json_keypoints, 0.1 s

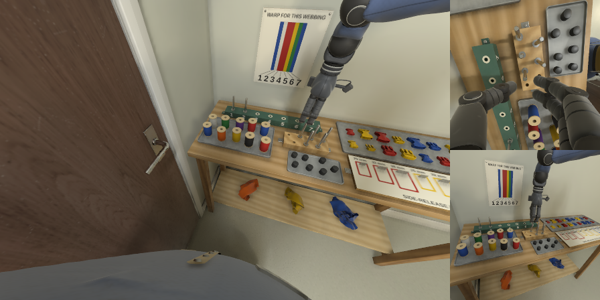R 734 -164 140, -1 0 -100, -97 23 1, 30, tips 0 -27 176, 15 25 178, -15 26 178. Base. Camera 131 17 541, 63 19 -76, 28 -96 0
{"arm": {"points": [734.6, -164.2, 260.1, 758.2, -169.5, 140.0, 709.6, -157.8, 140.3], "thumb": [0.0, -27.1, 176.4], "index": [15.2, 25.2, 178.3], "middle": [-15.2, 25.7, 178.1]}, "base": [0.0, 0.0, 0.000]}

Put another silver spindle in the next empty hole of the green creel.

{"arm": {"points": [735.1, -164.3, 233.9, 754.9, -168.6, 113.8, 713.9, -158.7, 114.1], "thumb": [0.0, -23.1, 175.3], "index": [15.2, 21.2, 177.2], "middle": [-15.2, 21.7, 177.1]}, "base": [0.0, -0.1, 0.000]}
